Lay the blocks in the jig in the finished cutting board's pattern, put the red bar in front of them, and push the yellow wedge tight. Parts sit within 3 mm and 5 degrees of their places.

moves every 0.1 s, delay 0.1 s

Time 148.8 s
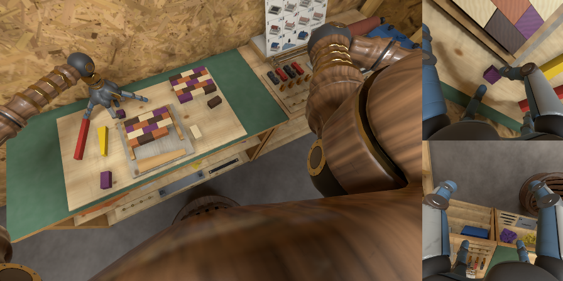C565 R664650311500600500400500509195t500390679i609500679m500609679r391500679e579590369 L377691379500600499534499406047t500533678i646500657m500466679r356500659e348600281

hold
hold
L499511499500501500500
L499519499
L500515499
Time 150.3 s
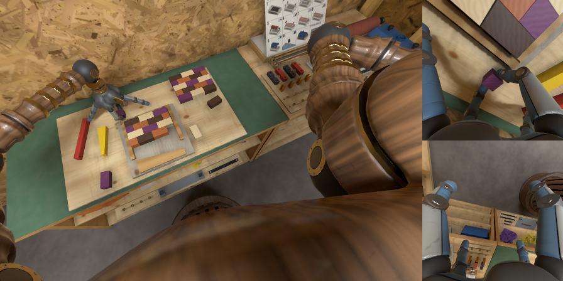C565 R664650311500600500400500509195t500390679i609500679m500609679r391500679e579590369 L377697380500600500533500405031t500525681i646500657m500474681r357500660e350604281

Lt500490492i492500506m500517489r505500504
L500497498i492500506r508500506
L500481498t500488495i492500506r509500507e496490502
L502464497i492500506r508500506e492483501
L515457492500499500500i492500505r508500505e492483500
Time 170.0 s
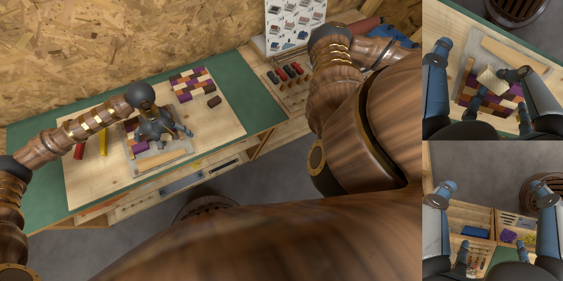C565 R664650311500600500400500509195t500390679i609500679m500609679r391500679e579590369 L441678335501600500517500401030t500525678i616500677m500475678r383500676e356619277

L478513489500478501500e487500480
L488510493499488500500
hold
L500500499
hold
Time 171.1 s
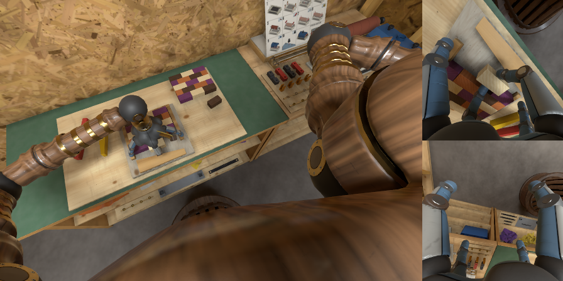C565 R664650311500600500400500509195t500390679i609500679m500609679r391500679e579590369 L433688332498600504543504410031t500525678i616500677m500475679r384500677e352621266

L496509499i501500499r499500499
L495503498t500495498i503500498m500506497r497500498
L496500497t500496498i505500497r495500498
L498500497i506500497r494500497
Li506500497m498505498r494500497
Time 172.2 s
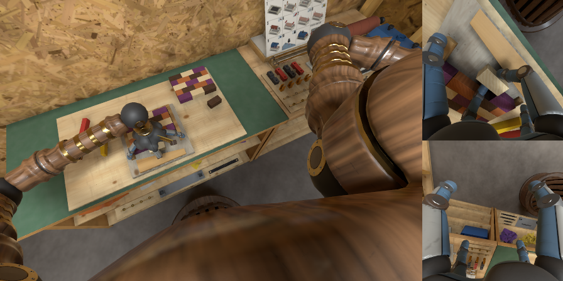C565 R664650311500600500400500509195t500390679i609500679m500609679r391500679e579590369 L431693331498600505543505410032t500526678i626500672m501474679r374500672e351623263

L502497496504500502500t500501500i499500501
L502496495507500503500t500502499m500498499e497497500
L501495495511500505500t500503499m500498499
L501495497514500506500t500506500i503500498m500494500r496500498
L499496503513500506500i512500492r489500493
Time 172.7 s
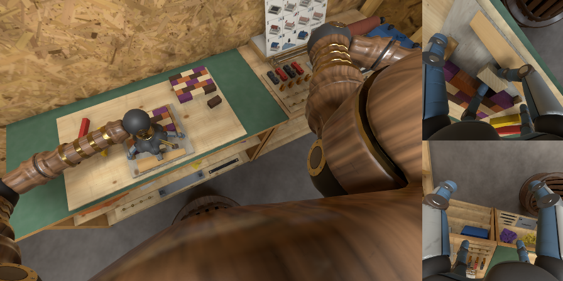C565 R664650311500600500400500509195t500390679i609500679m500609679r391500679e579590369 L432691330492599515542517411037t500528678i625500672m501472679r376500672e350622262

L495497510511500505500i515500490m499496500r486500491
L491500516509500504500i513500491r487500491
L489502518508500503500i510500493r490500493
L491501513505500502500i506500495r493500494
L495500506503500501500r495500496e498495503
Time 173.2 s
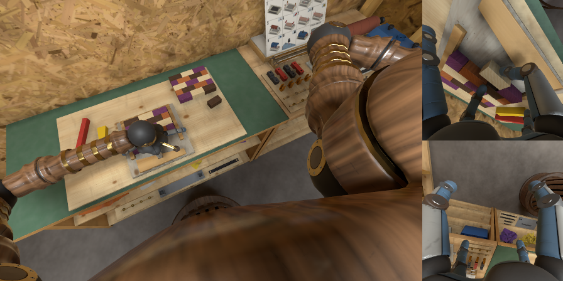C565 R664650312500600500400500509195t500390679i609500679m500609679r391500679e579590369 L429690337484593534540538416047t500534679i642500661m500467679r359500662e350622262

L498499501t500500501i502500498e499496503
hold
Li501500499
hold
Lt500499499
hold
L500500499
L500501499
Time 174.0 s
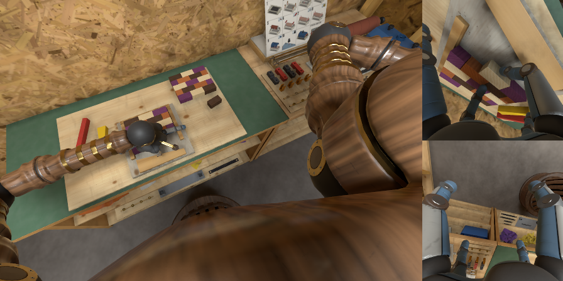C565 R664650312500600500400500509195t500390679i609500679m500609679r391500679e579590369 L428690339483592536539540417048t500534679i646500658m500466679r354500658e349620263

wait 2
L499499499
hold
L500499497
L502499493
L504489493
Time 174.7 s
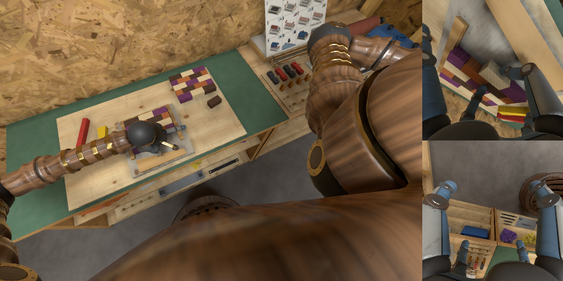C565 R664650312500600500400500509195t500390679i609500679m500609679r391500679e579590369 L428690339483592536539540417048t500534679i646500658m500466679r354500658e349621262

L504472497
L513467510498499499500e509494524
L528477525495498497500e525501541
L540488537494497496500e538507550
L545495540494496496500e543507549
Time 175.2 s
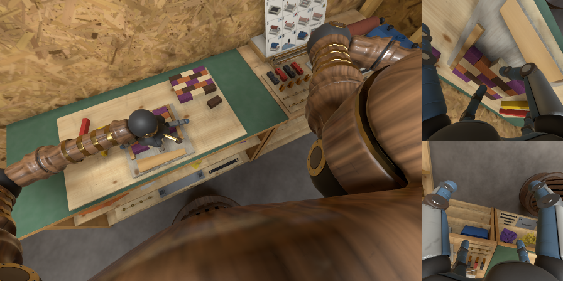C565 R664650312500600500400500509195t500390679i609500679m500609679r391500679e579590370 L435679343485593533541537417047t500534679i646500658m500466679r354500658e354620272

L545497539494496496500e545504546
L544498538495496496500e544500543
L543499538495496496500e544497540
L543499539495497495500e545494538
L543499539495497495500e546490536
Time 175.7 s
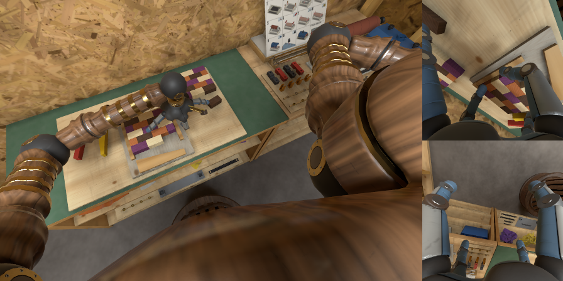C565 R664650311500600500400500509195t500390679i609500679m500609679r391500679e578590369 L459678364489597520550522417047t500534679i646500658m500466679r354500658e378621297

L543499540495496496500e548487534
L543499540495496496500e551485532
L543500540495496496500e553483529
L541504538496496496500e554483525
L538510535496497496500e554484520
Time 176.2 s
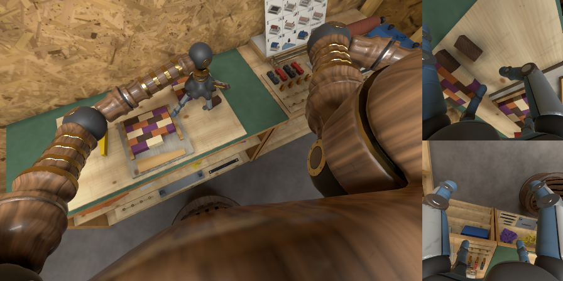C565 R664650311500600500400500509195t500390679i609500679m500609679r391500679e578590369 L483678386495600506558508419047t500534679i646500658m500466679r354500658e405614315

L531516530497497497500e551487514
L520525520499498498500e539495506
L509528510
L501518504502500499500
L497505501
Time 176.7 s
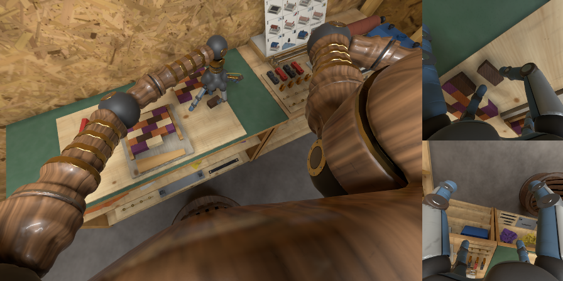C565 R663650311500600500400500509195t500390679i609500679m500609679r391500679e578590369 L498689398499600499561499421047t500534679i646500658m500466679r354500658e428609321

hold
hold
hold
L498510498
L497519497
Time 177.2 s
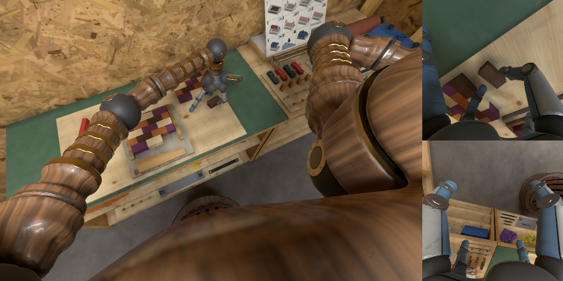C565 R663650311500600500400500509195t500390679i609500679m500609679r391500679e578590369 L498691399500600500561500421047t500534679i646500658m500466679r354500658e428610321

L497516497
L499505499
hold
hold
hold
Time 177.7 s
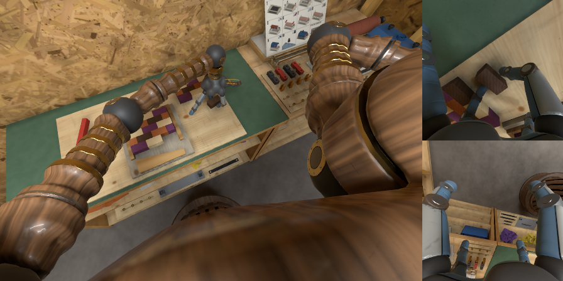C565 R663650311500600500400500509195t500390679i609500679m500609679r391500679e578590369 L497697399500600500561500421047t500534679i646500658m500466679r354500658e429612320

hold
hold
L499498498
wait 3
L499500499t500495500m500506500
L499501499500501500500t500489500m500511500
Lt500488500m500512500
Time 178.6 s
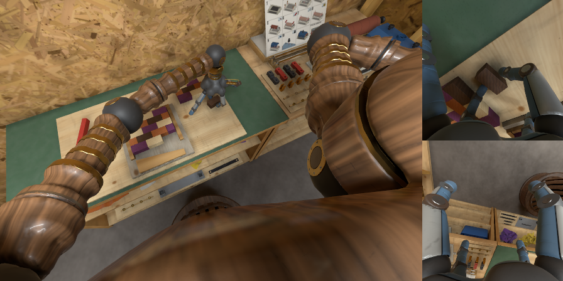C565 R663650311500600500400500509195t500390679i609500679m500609679r391500679e578590369 L497697399500600500561500421042t500531679i646500658m500469679r354500658e429612320

Lt500494500m500506499
L500499498t500498497i498500502m500506496r501500501
Lt500494495i493500506m500513492r505500504
Lt500490493i492500506m500518490r509500507
L499496498i492500506m500515492r508500506
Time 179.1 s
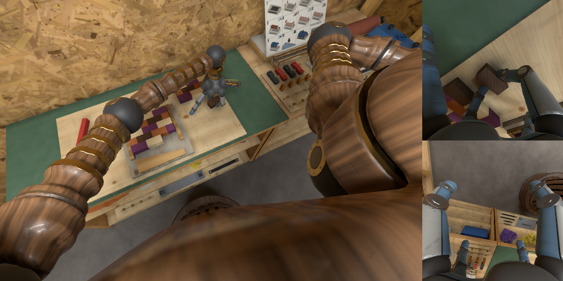C565 R663650311500600500400500509195t500390679i609500679m500609679r391500679e578590369 L497697399500600500561500420031t500526678i642500661m500475678r357500661e429613320

L499480498t500488494i492500506m500516492r508500506
L497464496i492500505r508500506e491487506
L489458486500501500500t500489495i492500505r508500505e476490503
L478462474500502500500i492500505r508500505e463500496
L469474463499504500500i492500505r508500505e455510487
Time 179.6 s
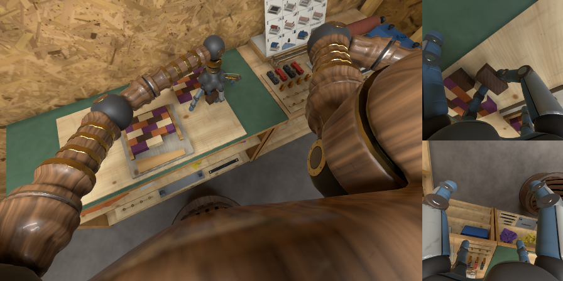C565 R663650311500600500400500509195t500390679i609500679m500609679r391500679e578590369 L494683395500600501560501420030t500525678i629500669m500475678r371500670e422610320

L465486457499504500500i492500505r508500505e454515482
L463495454499504500500i491500504r508500504e456517478
L463499454498505500500i493500504r505500502e458518474
L463500454498505500500e461517472
L463501453498504501500i497500501r504500501e462515470
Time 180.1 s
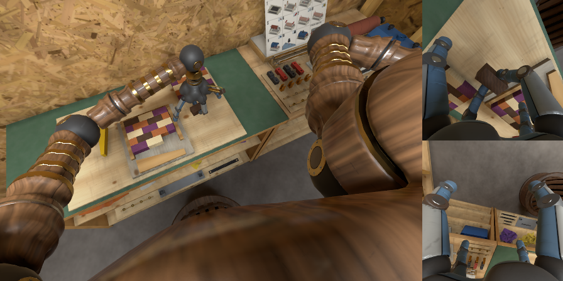C565 R664650311500600500400500509195t500390679i609500679m500609679r391500679e579590369 L476677372501600502553501415030t500525678i618500676m500475678r381500676e396618309

L463500454499504501500e459504473
L463500454499505500500e456495475
L462501454498505500500e457495472
L464504456498504500500e458488474
L471509463498503501500e467489478
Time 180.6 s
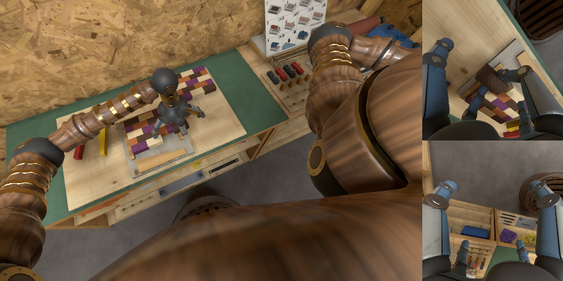C565 R664650311500600500400500509195t500390679i609500679m500609679r391500679e579590369 L457678348501600502545501411030t500525678i615500677m500475678r385500677e372621292

L478512473498503501500e479497481
L489510485e491502489
L496504495
L499501499
hold
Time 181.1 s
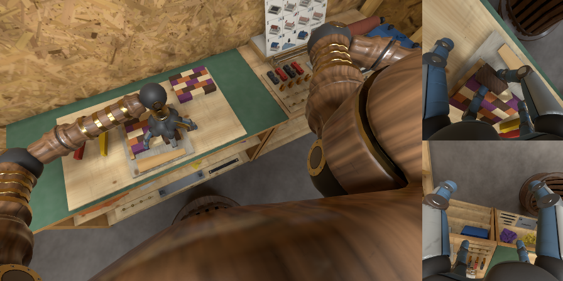C565 R664650311500600500400500509195t500390679i609500679m500609679r391500679e579590369 L449682339500600500542501409030t500525678i615500677m500475678r385500677e362619283

hold
hold
L497507498503500501500t500491496m500512494
L495514498505501502500t500493497m500510496
L495514498t500494497m500508496
L496510498t500495497m500507497
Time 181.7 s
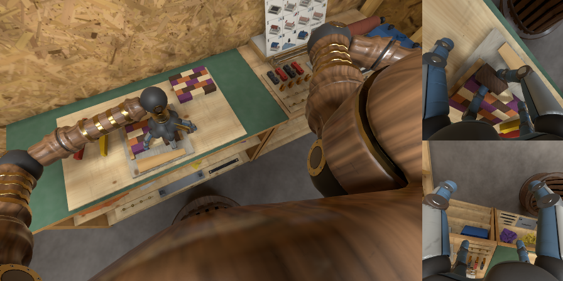C565 R664650311500600500400500509195t500390679i609500679m500609679r391500679e579590369 L448686339498600504542504409031t500525678i615500677m500475678r385500677e361620281

L498508498501500500500t500495498i502500500m500506497r498500500
L499508498t500496498i504500499r496500499
L500509498i505500498m500505498r495500498
L500508499i505500497r495500497
L499504499i505500497r495500497
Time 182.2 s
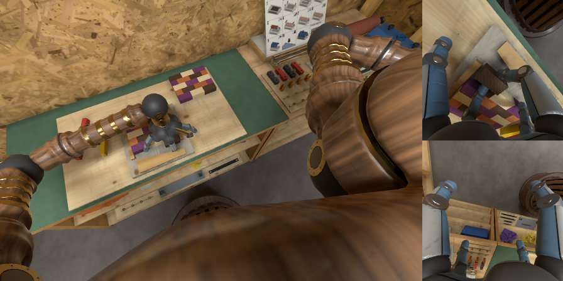C565 R664650311500600500400500509195t500390679i609500679m500609679r391500679e579590369 L447691339498600505542505409032t500526678i619500676m500474679r381500676e361623279

Lt500497499i505500497m500505498r495500497
L500499498i504500498r496500498
Li504500498r496500498
Lm500504498
Li502500499r498500499
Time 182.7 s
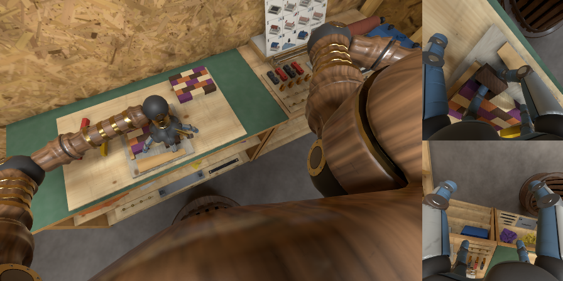C565 R664650311500600500400500509195t500390679i609500679m500609679r391500679e579590369 L447692339498600505542506409032t500526679i626500672m500474679r374500672e361623279

Lt500498499i501500500m500502499r499500500
L499497497501499500500t500501500i499500501m500501500r501500501
L499496496503499501500i498500501m500499500r502500501e498497500
L500496495505499502500t500502500m500498500e498497501
L501496495508500504500t500502500m500498500e500498501
L502495496513500506500t500503500m500497500e501499502
